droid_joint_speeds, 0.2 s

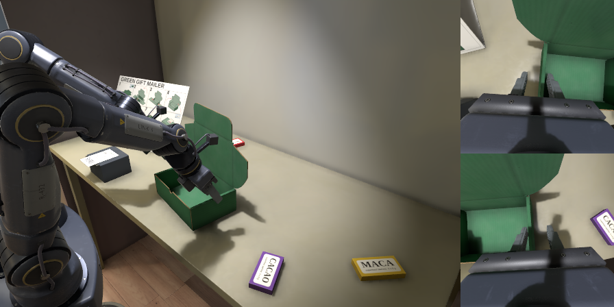R joints -6 12 4 116 -44 33 36, 481 -199 108, 48 1 -88, 4 -100 1, 40. L joints -41 23 -11 112 -49 38 65, 472 65 110, 50 2 -87, 4 -100 0, 40. Torso joints 404. Base. Camera 129 -807 599, 50 73 -46, 82 -57 -2

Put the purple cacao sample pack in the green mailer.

[0.71, -0.09, 0.14, -0.54, 1.11, 0.59, -1.98, 0.35, 0.36, -0.48, -0.07, 0.20, 0.07, -0.09, -0.57, 0.66, 0.000, 0.000, 0.000, 0.00]
